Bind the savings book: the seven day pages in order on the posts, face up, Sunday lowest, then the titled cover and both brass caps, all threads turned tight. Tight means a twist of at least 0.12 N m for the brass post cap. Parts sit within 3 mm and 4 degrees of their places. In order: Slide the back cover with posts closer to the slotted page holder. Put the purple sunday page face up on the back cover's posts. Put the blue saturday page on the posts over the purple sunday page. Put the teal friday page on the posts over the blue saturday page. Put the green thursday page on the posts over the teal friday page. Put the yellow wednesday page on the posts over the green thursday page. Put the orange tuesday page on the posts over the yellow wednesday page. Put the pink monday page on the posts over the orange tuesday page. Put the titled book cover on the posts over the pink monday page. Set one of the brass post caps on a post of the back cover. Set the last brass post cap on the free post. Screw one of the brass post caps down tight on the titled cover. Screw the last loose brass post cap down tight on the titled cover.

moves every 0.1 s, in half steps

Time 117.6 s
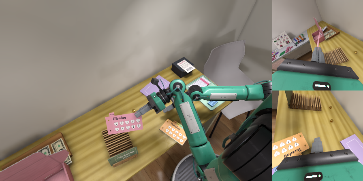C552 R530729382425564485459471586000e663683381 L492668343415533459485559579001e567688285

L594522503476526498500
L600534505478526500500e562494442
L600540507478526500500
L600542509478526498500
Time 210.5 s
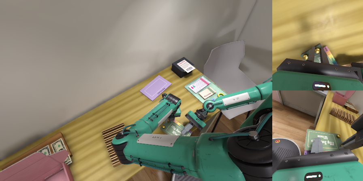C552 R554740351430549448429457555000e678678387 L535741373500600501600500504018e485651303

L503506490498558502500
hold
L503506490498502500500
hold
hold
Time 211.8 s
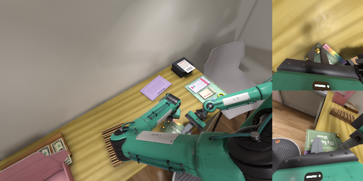C552 R554740351430549448429457555000e678678387 L534741373500600501599500486018e484648305

L502498500500500500514
hold
L500498498500498500500
L502502496498466500500
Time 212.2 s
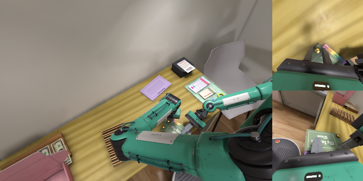C552 R554740351430549448429457555000e678678387 L535741373500600501599500487032e484648305

L504506494498422500500
L506504496500398500500
L504502496500394500500
L502502500500392500500
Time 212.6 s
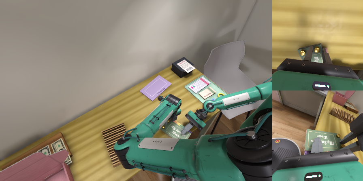C552 R554740351430549448429457555000e678678387 L535742372500600500585500553032e488655299

L502502500500394498500
L502502500500394498500
L502502500500392500500
L502502498500392500500
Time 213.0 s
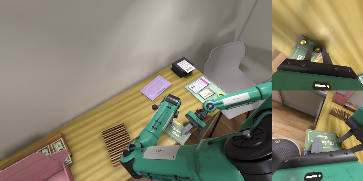C552 R554740351430549448429457556000e678678387 L535742372500600500530500596033e494663293

L504500498500392498500
L504500500502392498500
L504500502502392500500
L502500500500392500500
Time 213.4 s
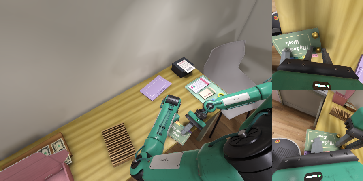C552 R554740352430549448429457555000e678678387 L535742372500600500441500581032e502671287

L502500500500392498500
L500500500502392500500
L502500500502394500500
L502500500500394500500e553528488
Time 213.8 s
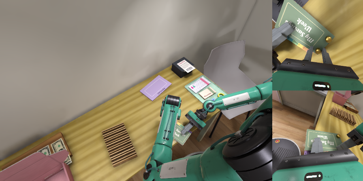C552 R554740352430549449429457556000e678678387 L535742372500600500401500512032e514678282

L502498502500394500500
L500498502502394500500
L498500500500392500500
L498498500500392500500
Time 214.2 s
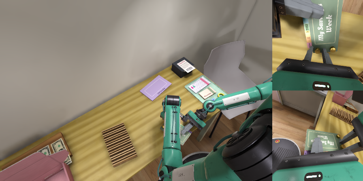C552 R554740352430549449429457556000e678678387 L535742372500600500424500435032e528684280

L500498500500394500500
L500498500502394500500
L500498498500394500500e576512506
L500498498500392500500
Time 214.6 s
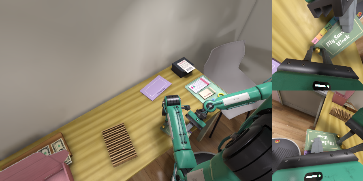C552 R554740352430549449429457556000e678678387 L535742372501600500495500400032e546688280

L500498500500394500500
L500498500500394500500e581500520
L498498500500396502500
L498500498500426502500
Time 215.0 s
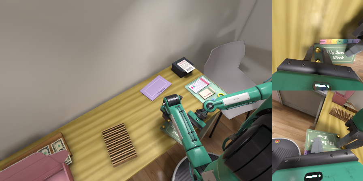C552 R554740352430549449429457556000e678678387 L535742372501600499569499428032e564688284

L500498498500470502500
hold
hold
hold
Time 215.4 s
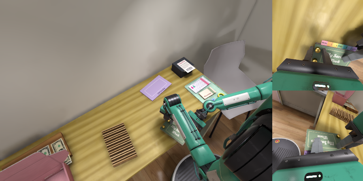C552 R554740352430549449429457556000e678678387 L535742372500600499578500438032e567688285

hold
L500500500502500500467
hold
hold
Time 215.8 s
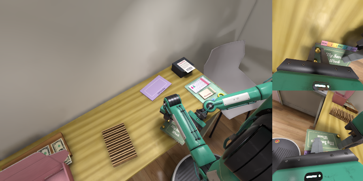C552 R554740352430549449429457556000e678678387 L535742372500600500578500438018e567688285

hold
L500498498500514500500
L500498498500554500500
L500498498500592500500e423504480
